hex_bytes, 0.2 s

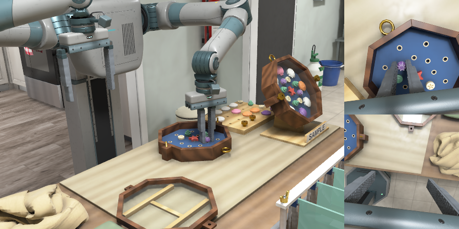R -241 299 1043, 0 100 0, -70 0 -72, 128. L 91 526 1193, 0 100 0, -92 0 -40, 21. Base. Camera 566, -2 34 94, 100 5 0

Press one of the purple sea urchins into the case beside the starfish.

8088018048008008000008067FE805800800800EA6800800800
